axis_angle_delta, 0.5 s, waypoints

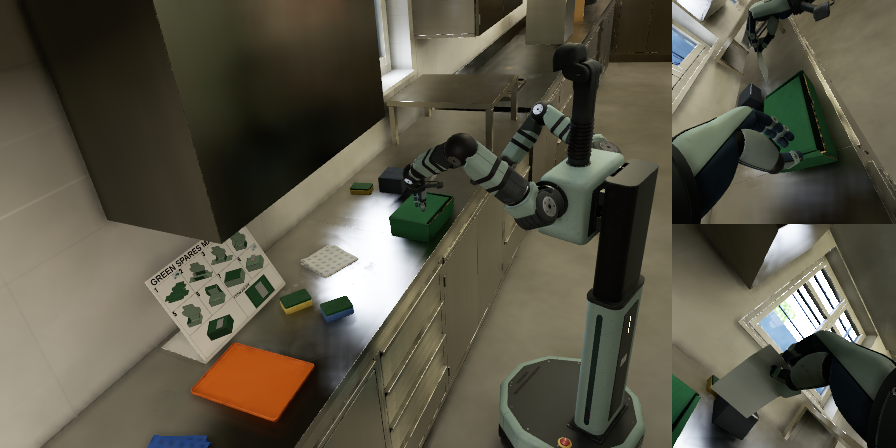R 604 -59 1096, 84 21 -49, 48 11 87, 0, tips 13 37 103, 18 45 105, 4 45 105, -10 41 101. L 503 194 1054, -4 -3 -100, -62 78 0, 16, tips 13 -25 105, 18 -53 105, 4 -54 105, -10 -54 102. Base. Camera -630 1513 1975, 68 -55 -48, -68 -72 -14

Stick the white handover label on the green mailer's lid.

right position: 1.3 -0.1 -0.8; rotation: 0.00 0.99 -0.10 0.6; gripper: 0.1; thumb: 0.1 1.0 -0.4; index: -0.1 -0.9 -0.4; middle: 0.0 -0.5 -0.3; ring: 0.0 0.0 0.0
left position: 1.1 0.0 -0.6; rotation: 0.06 1.00 0.01 0.7; gripper: 1.6; index: 0.0 0.0 0.0; middle: 0.0 -0.1 0.0; ring: 0.0 -0.1 0.0
base: 0.0 0.1 -0.2
